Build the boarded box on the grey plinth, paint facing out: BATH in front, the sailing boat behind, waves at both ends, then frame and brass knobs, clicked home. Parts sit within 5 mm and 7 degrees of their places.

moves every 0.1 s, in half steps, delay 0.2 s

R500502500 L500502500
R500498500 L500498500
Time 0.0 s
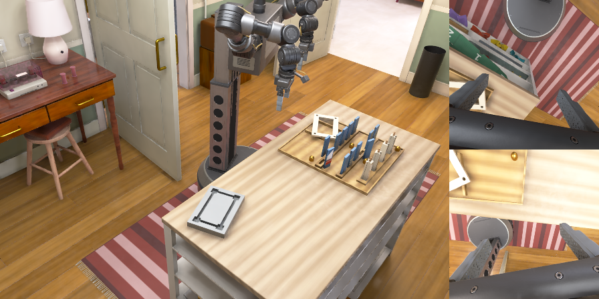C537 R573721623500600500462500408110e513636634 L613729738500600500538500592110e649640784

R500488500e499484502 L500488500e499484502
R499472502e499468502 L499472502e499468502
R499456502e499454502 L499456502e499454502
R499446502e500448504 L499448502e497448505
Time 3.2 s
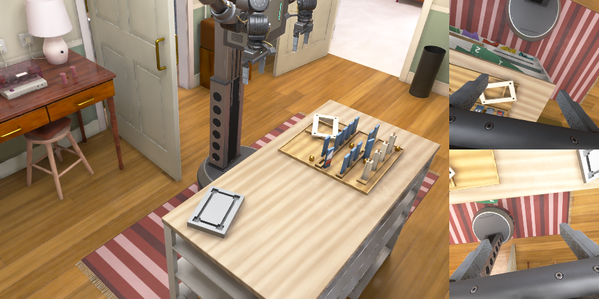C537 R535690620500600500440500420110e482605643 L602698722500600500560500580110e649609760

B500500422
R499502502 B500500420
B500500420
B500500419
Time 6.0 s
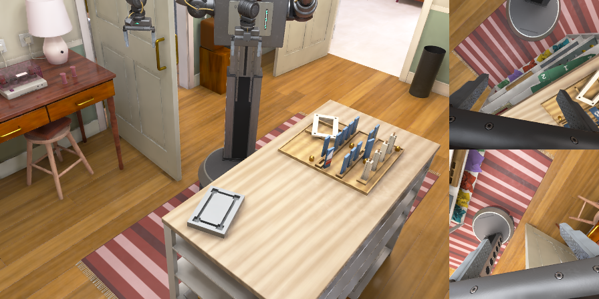C537 R413690691500600500400500503110e401604750 L534698694500600500600500497110e591609677

B500500486
B500500485
B500500484
B500500484
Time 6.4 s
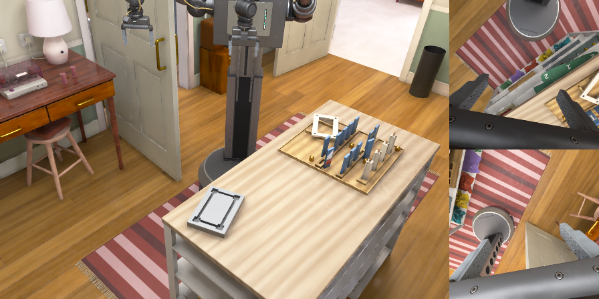C537 R409689696500600500400500507110e400604755 L531698695500600500600500493110e587609675

B500500484
B500500484
B500500483
B500500482
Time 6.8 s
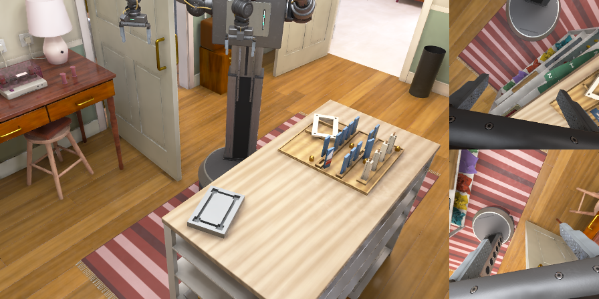C537 R406689703500600500401500512110e400605762 L527698695500600500599500488110e582609673

B500500482
B500500483
B500500483
B500500483
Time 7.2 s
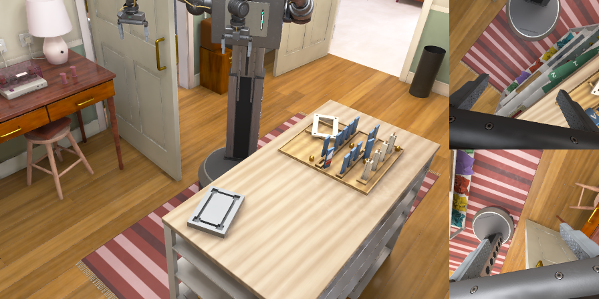C537 R403690709500600500401500517110e399605770 L523698696500600500599500483110e577609671

B500500484
B500500485
B500500485
B500500486
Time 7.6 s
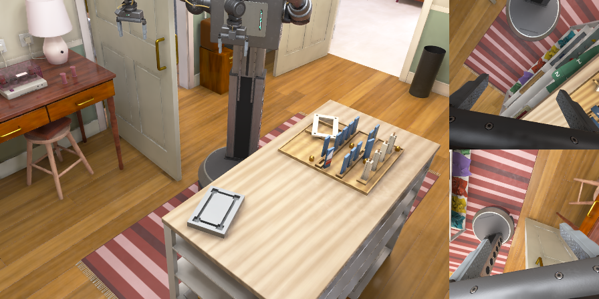C537 R399689717500600500403500522110e399605777 L519698697500600500598500478110e571609669

B500500487
B500500488
B500500489
B500500491
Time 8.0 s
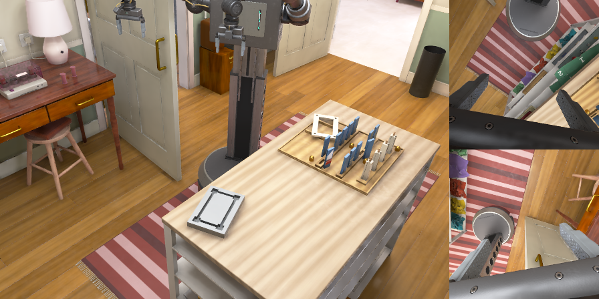C537 R397690724500600500404500526110e400605784 L516698698500600500597500474110e567609668

B500500492
B500500493
B500500495
B500500497
